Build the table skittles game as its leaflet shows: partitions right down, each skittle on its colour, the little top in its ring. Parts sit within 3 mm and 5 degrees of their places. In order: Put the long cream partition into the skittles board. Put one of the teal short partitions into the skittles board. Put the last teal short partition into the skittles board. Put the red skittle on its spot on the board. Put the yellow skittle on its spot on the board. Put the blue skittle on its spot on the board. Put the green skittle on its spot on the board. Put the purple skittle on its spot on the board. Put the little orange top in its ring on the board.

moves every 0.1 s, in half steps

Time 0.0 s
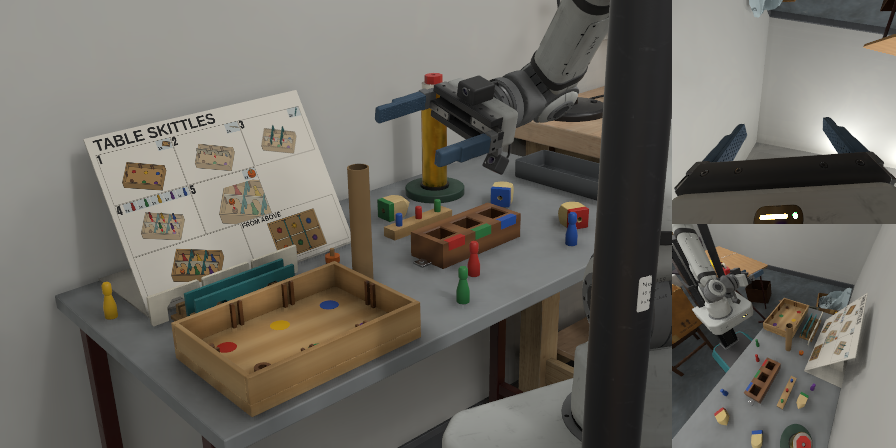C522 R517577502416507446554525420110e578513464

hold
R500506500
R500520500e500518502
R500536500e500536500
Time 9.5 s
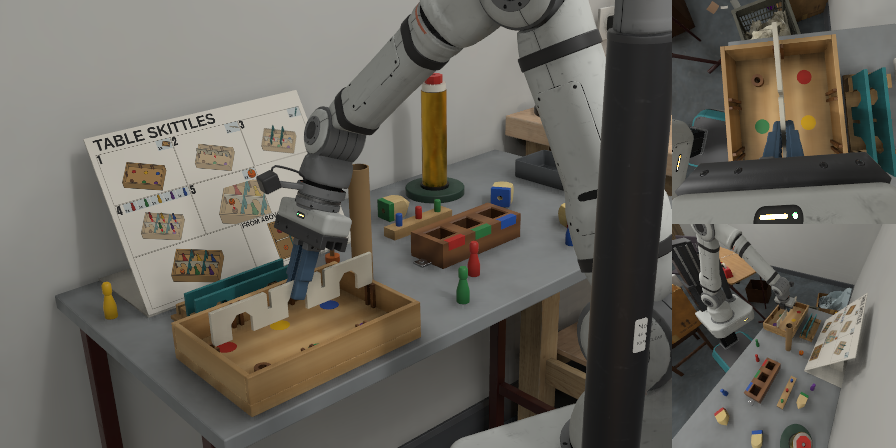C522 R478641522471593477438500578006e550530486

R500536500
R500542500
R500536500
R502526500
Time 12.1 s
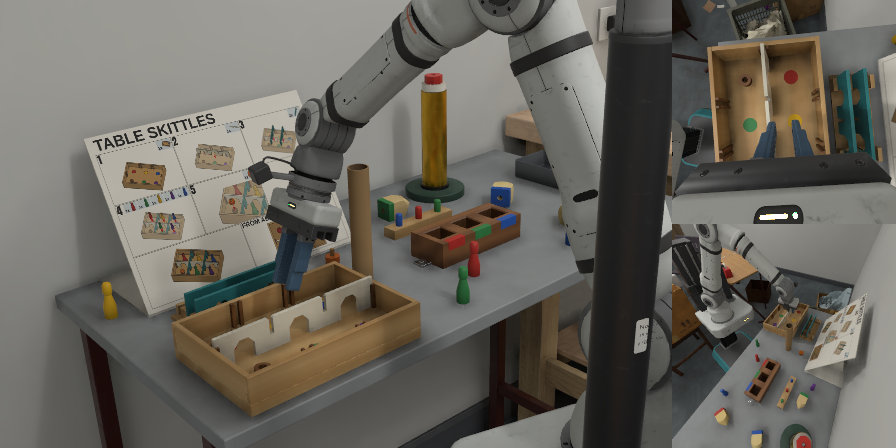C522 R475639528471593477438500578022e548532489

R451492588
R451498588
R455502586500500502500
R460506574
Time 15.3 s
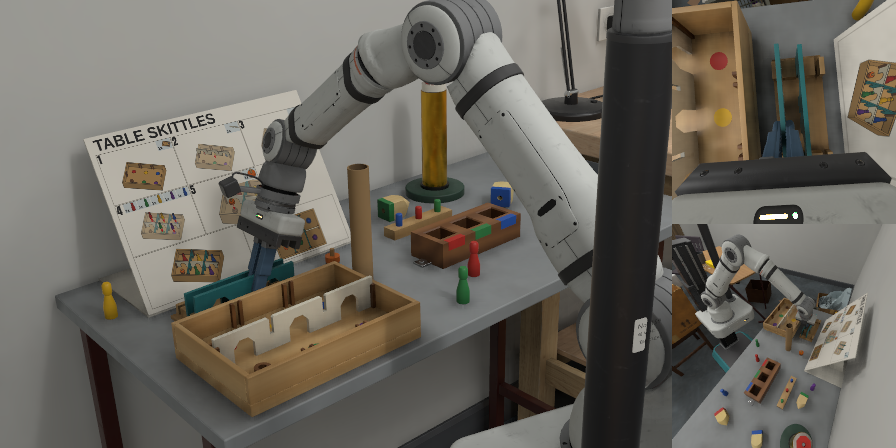C522 R461651555471593477438500578006e532549511

R502432500
R502420498500502500500
R503426488500510500500
R504444476500520500500
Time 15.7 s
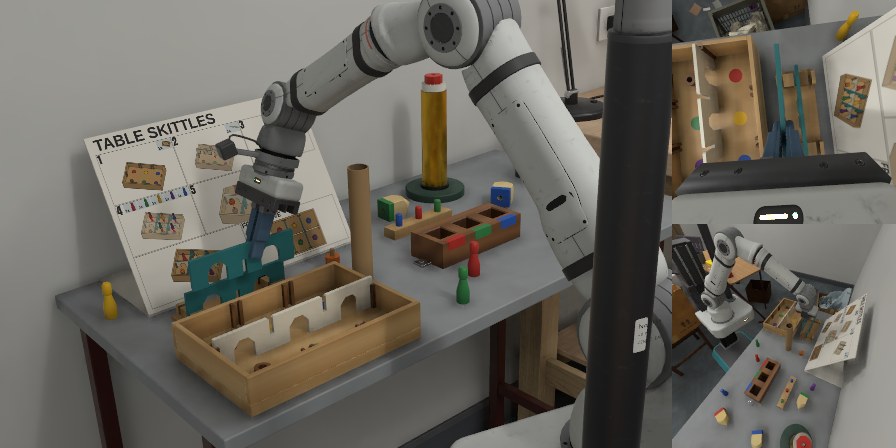C522 R461638554470593478440500580006e536544506

R507464465498534500500
R509478459498546500500
R510488453500554500500
R512494449500558500500
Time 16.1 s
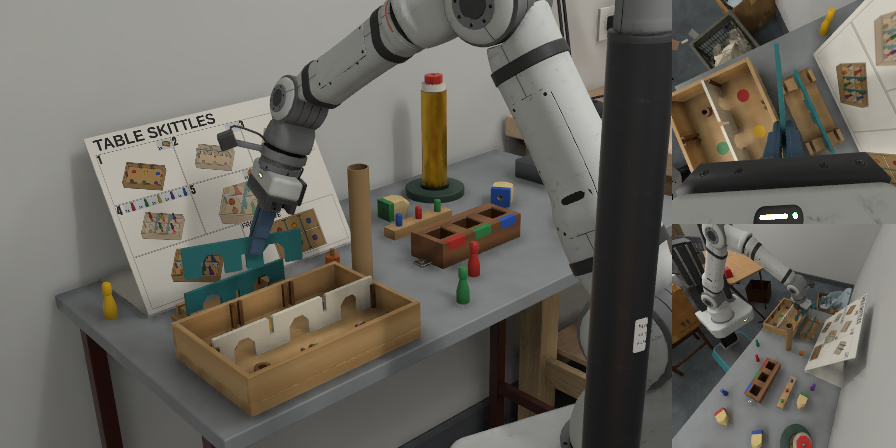C522 R463633546465593488468500595006e543536495

R514496451500558500500
R514498451500558500500
R514498451500558500500
R514498449498558500500
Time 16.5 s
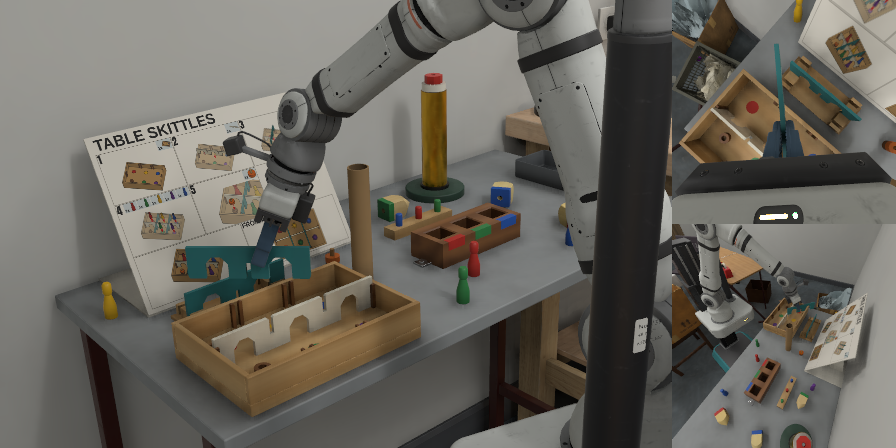C522 R466632534463593506515499599006e550530484

R514498451498558500500
R516498450498558500500
R516498448498560500500
R516500448498558500500
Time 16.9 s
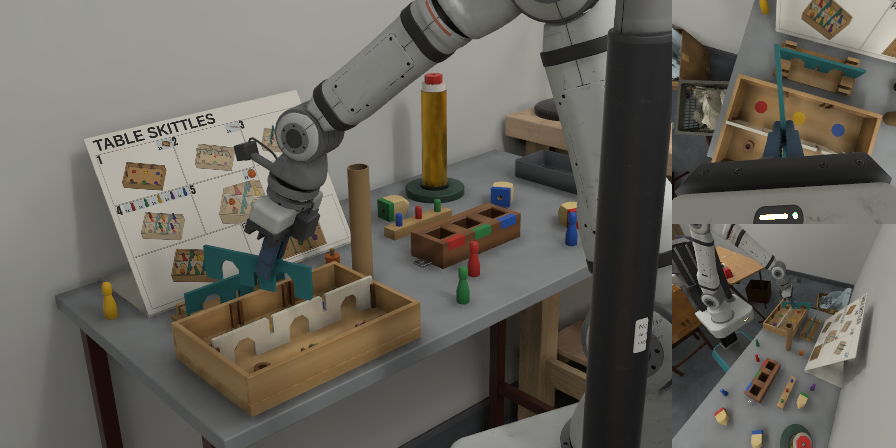C522 R469632523469593520554500584006e555526475

R514502451500554500500
R516506452500548500500
R513510459498536500500
R511514467498520500500
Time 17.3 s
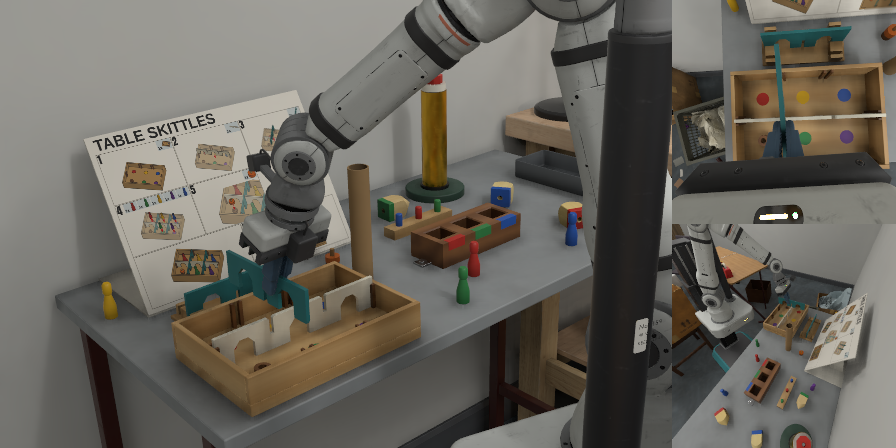C522 R472633514476593529577500564006e557525470

R506514481498508500500
R503512492
R500508498500502500500
hold
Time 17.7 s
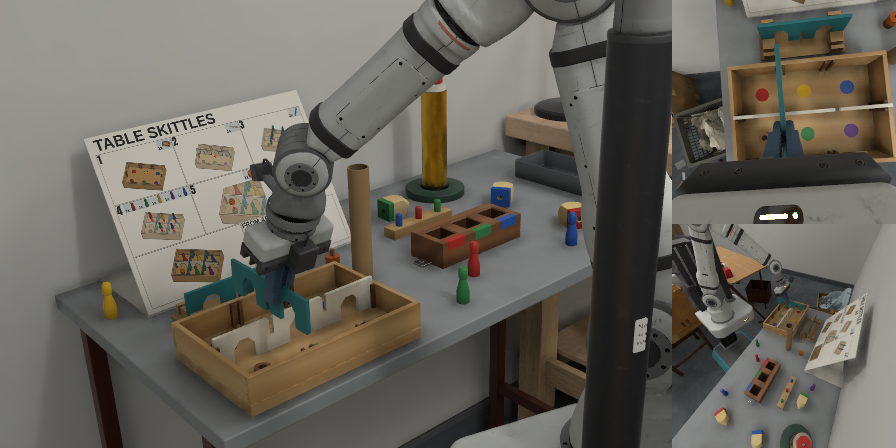C522 R473635512477593529578500562006e556525469

hold
hold
hold
R498508502
R494518503502500498500
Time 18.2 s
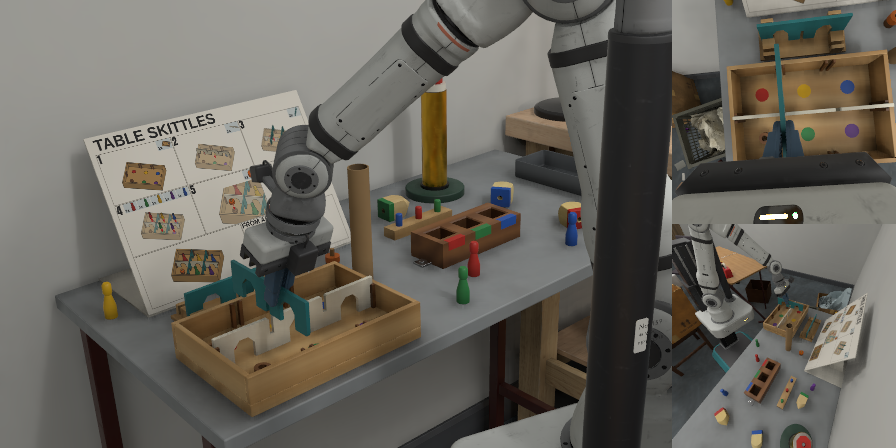C522 R473636512477593529578500562006e556526469

R496524502
R498524500
R502528502
R500534502
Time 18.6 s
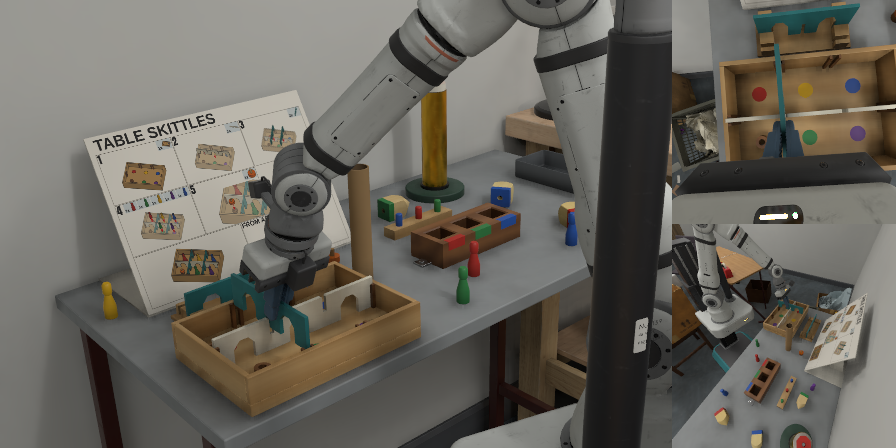C522 R472642513478593530578499562006e552527471

R500538500
R500538500
R500532500
R502524500
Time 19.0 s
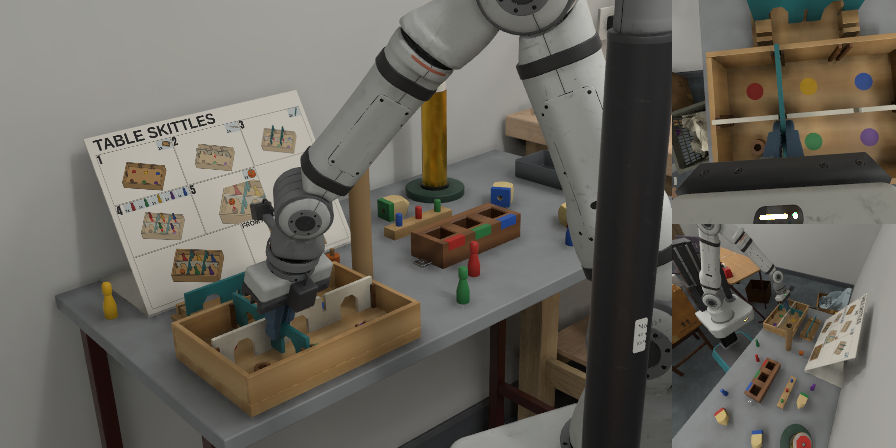C522 R472650513478593530578498562006e547529473

R502512500
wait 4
R500500500
hold
hold
hold
R500500500500500500517
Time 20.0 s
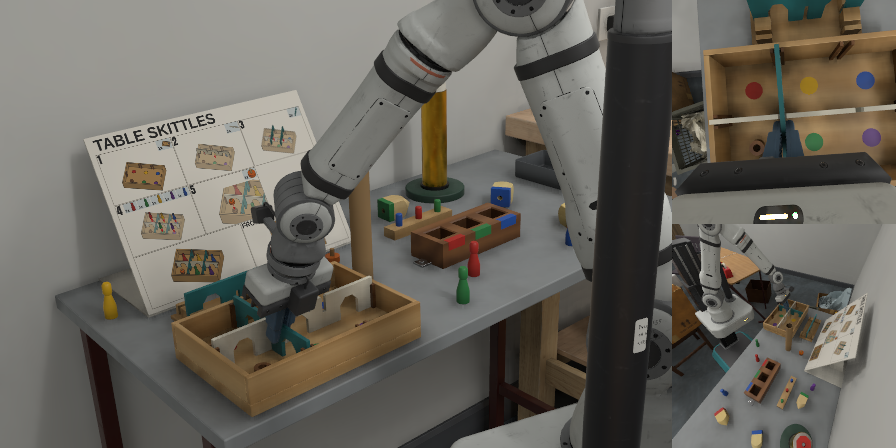C522 R472650513478593530578499562006e546529473

hold
hold
hold
hold
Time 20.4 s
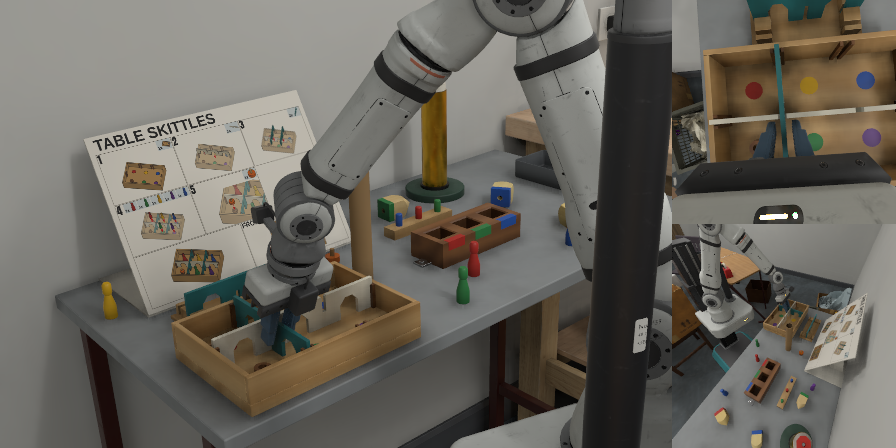C522 R472650513478593530578499562023e546529473

hold
R500492500
R500474500
R500458504500498500500
R497448512500492500500
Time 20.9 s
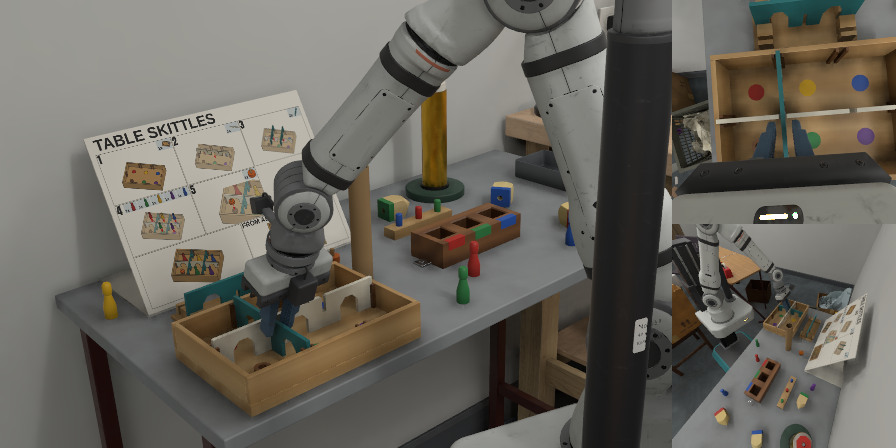C522 R472646513478593530578499563023e549528472

R490450525500480500500
R485464539500466500500
R482480550500454500500
R479492556500446500500
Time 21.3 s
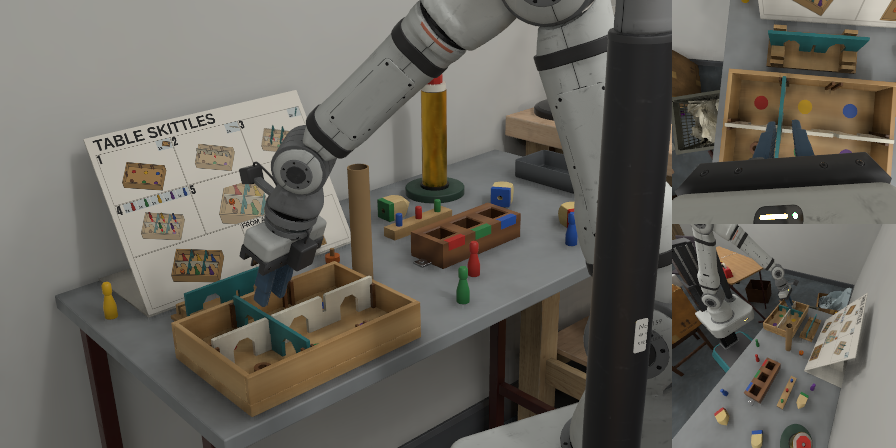C522 R469638520472593524562499578023e552527474

R477496558500440500500
R477498560502438500500
R479500560502438500500
R479500558502438500500
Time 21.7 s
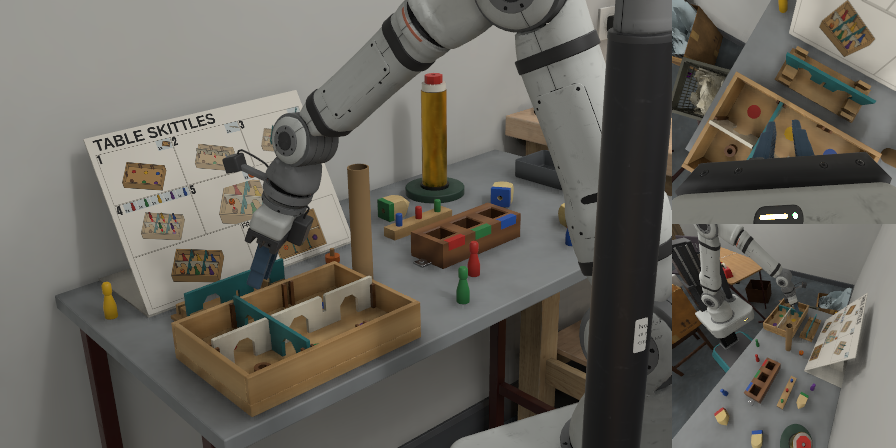C522 R465638531465593511529499596023e548530483

R481500558500440500500
R481498558500440500500
R483498558500440500500
R483500558502438500500
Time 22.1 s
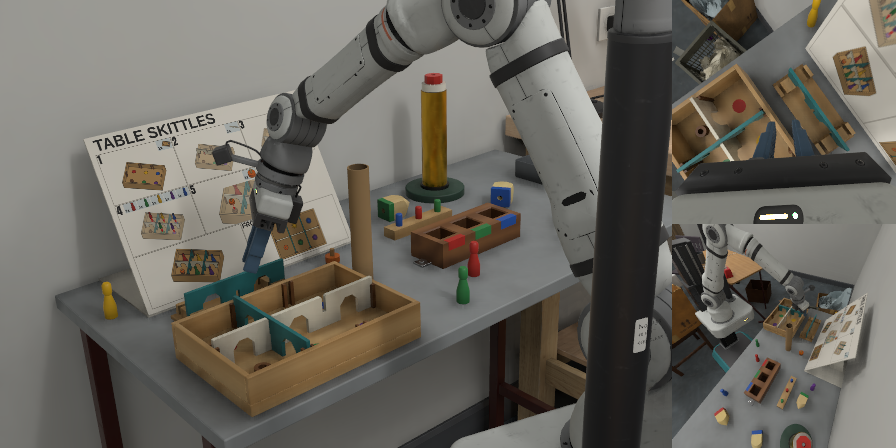C522 R461637545464593492480500598023e541536495

R483502558502440502500
R483504556500444502500
R485506554500454500500
R488512545500470500500
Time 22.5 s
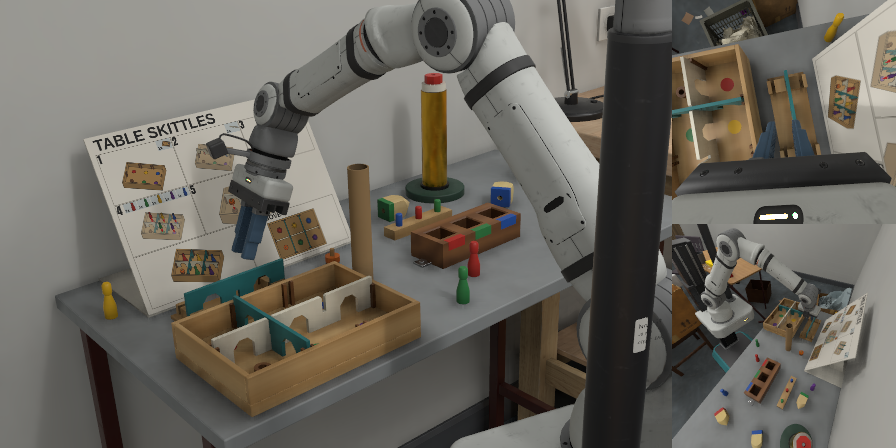C522 R457638557470593479443500582023e534546508

R491516533500486500500
R495514516
R498510504
R500506500
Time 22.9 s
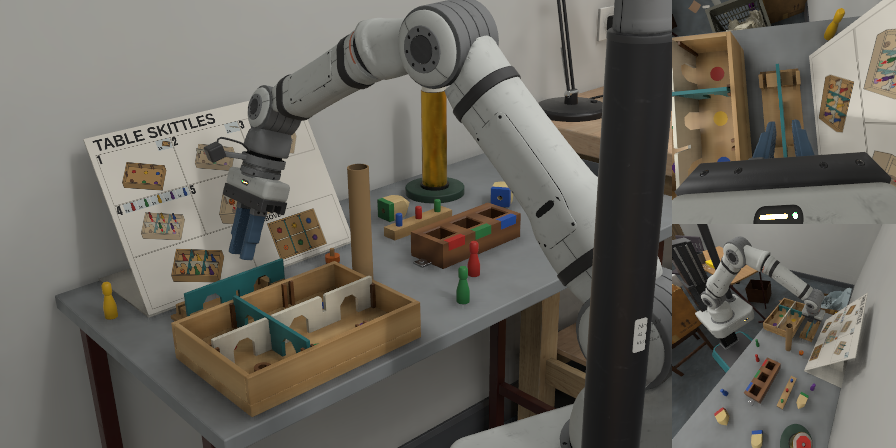C522 R456641561471593477438500578023e531551512

hold
hold
R500498498500498500500
hold
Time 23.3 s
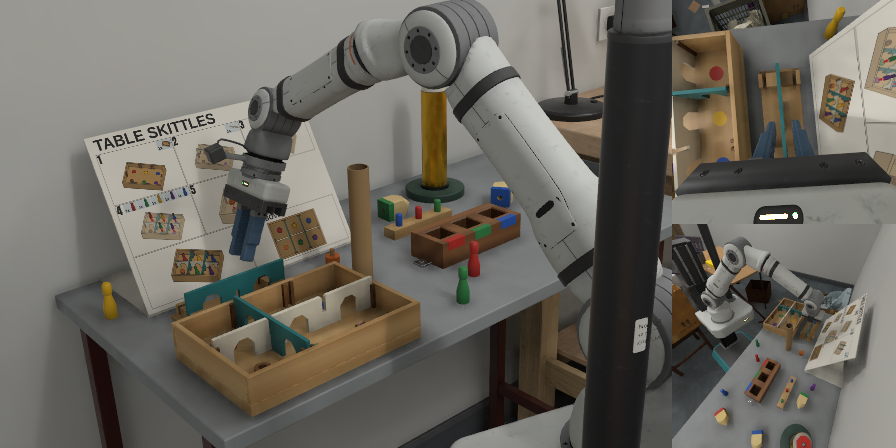C522 R456641561471593477438500578023e531551512

hold
R502516498
R504532496
R504546498
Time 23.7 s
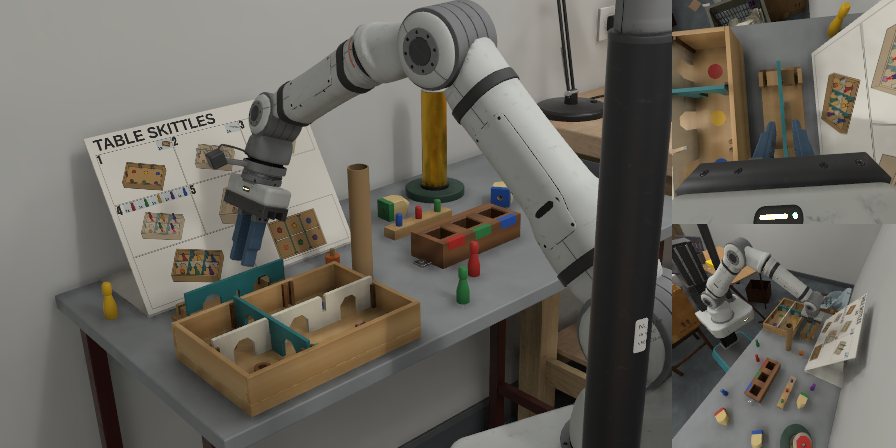C522 R456645561471593476437500578023e530552513

R502548498
R502542500
R502532500
hold
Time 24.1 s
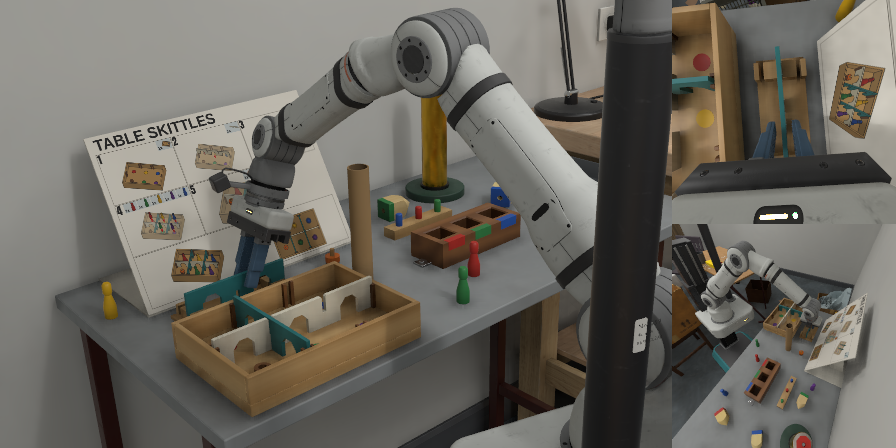C522 R456653561471593476437500578023e529554515

R500504500
hold
R500500500500500500478
hold
hold
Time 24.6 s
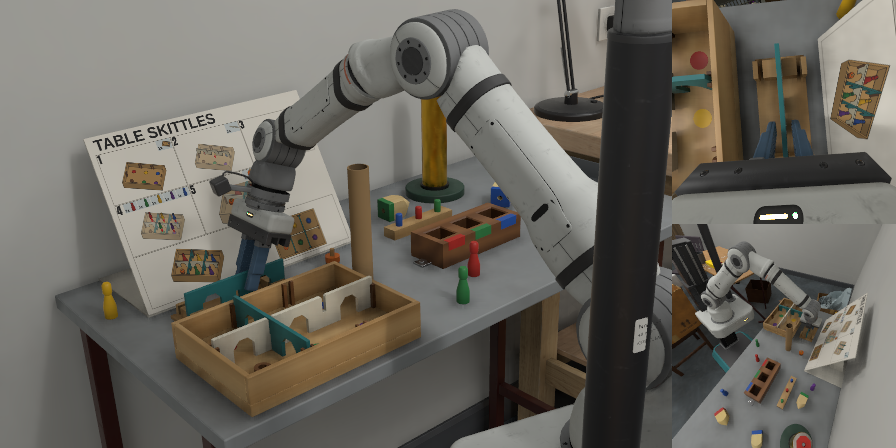C522 R456654561471593476437500578017e529555515

hold
hold
hold
hold
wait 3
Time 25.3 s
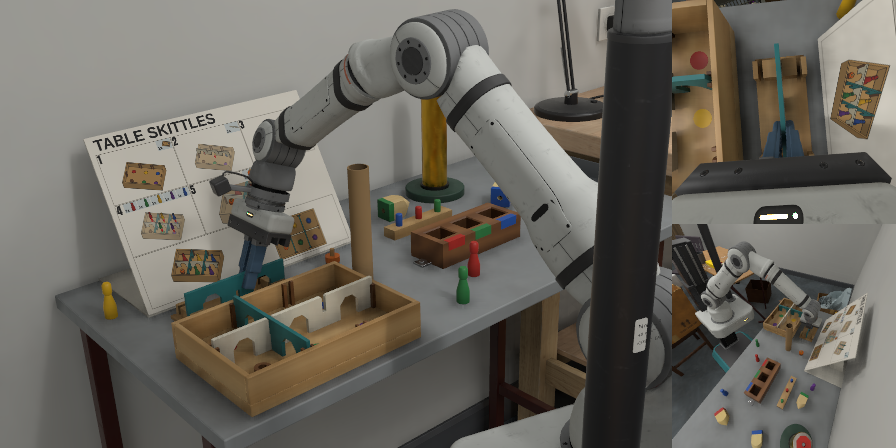C522 R456654561471593476437500578006e529555515

R500478498
R500456498
R500430498
R502420498
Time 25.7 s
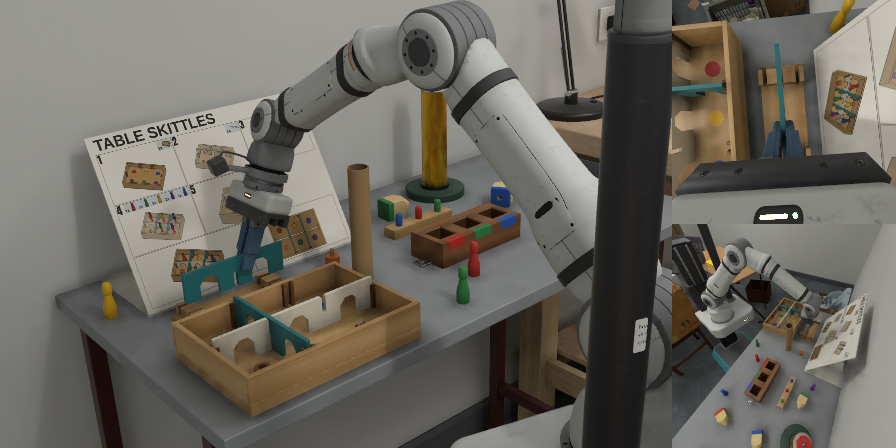C522 R456644561471593477437500578006e530552513

R509424491500508500500
R516442481500518500500
R526462472500534500500
R531478467500548500500
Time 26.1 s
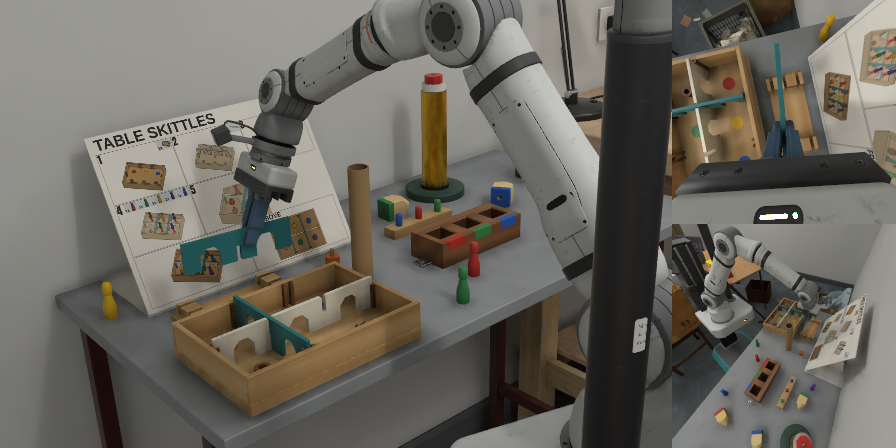C522 R460633556468593483453500588006e537543506

R537490463498554500500
R539496461498556500500
R541498460500558498500
R543496460500560498500
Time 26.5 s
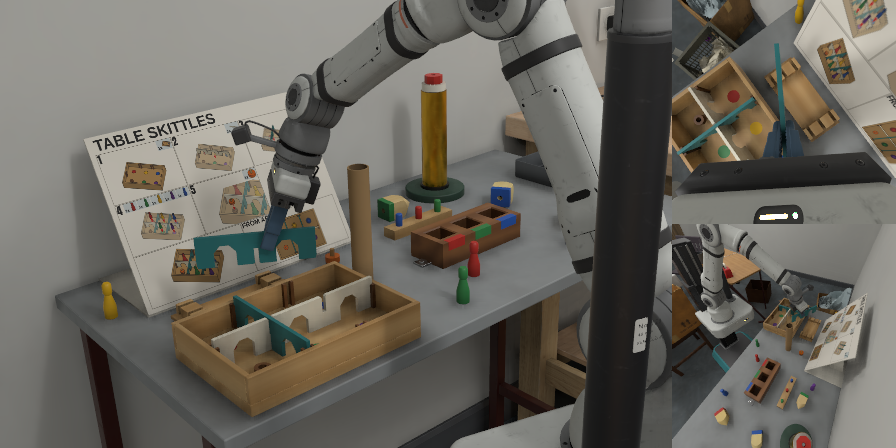C522 R469632548463593497493500600006e546534494

R541498460500558500500
R541500462500558500500
R543498462500558500500
R545498460500558500500
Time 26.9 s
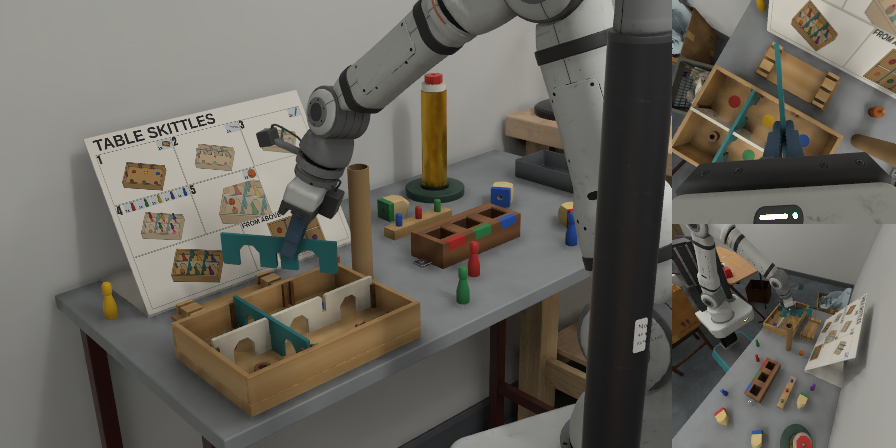C522 R477632540465593513534499594006e555528482

R545498460500560500500
R543500460498560500500
R543502460498556500500
R541504460500548498500
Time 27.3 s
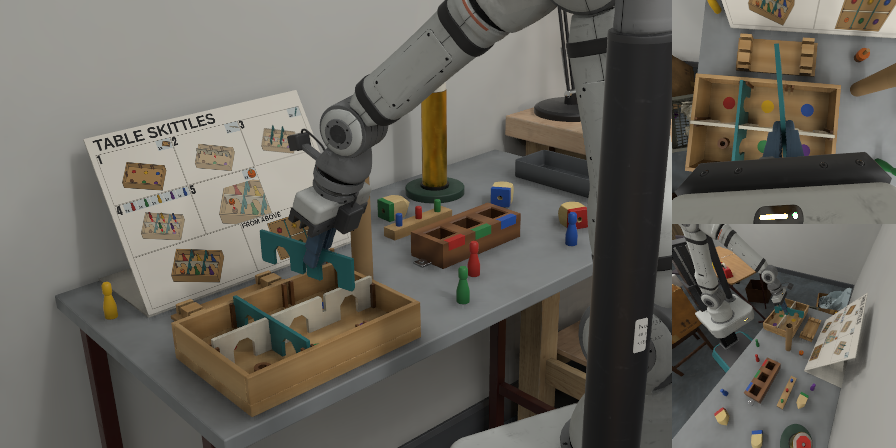C522 R487632532474593526569499572006e563524472

R535510465500534498500
R528514474498520500500
R515516485
R505512494
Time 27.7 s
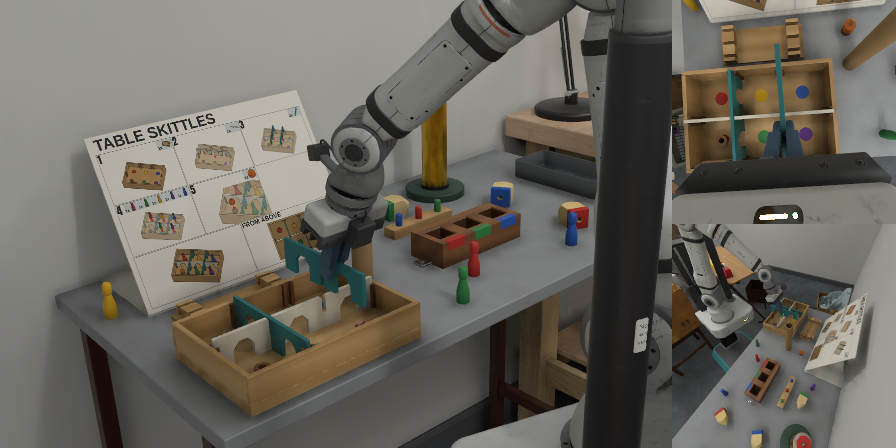C522 R492635527477593529577499563006e567524469

hold
hold
R502500500
hold
hold
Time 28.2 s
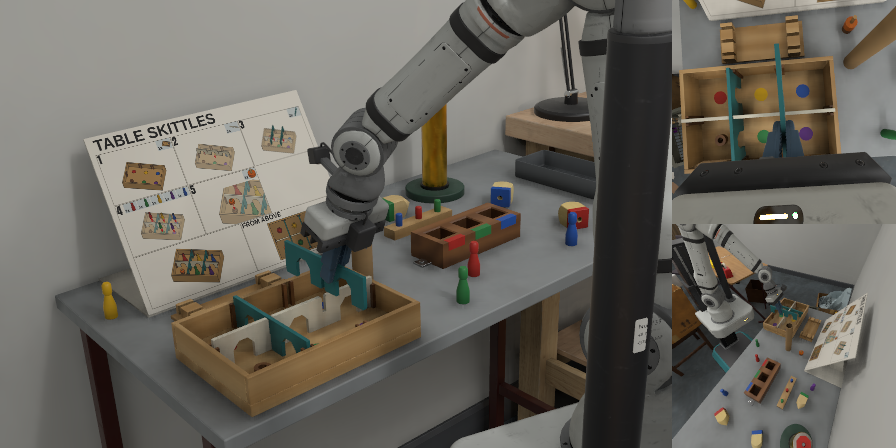C522 R492635527477593529577499563006e566524469

R500500500502502500500
hold
R500500500500500500500
hold
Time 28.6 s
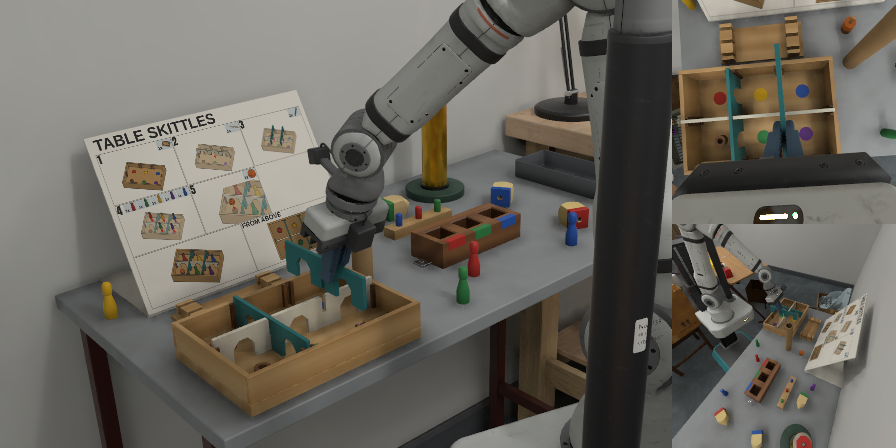C522 R492636527477593529578499563006e566524469

hold
R496508500
R492518501
R492524501
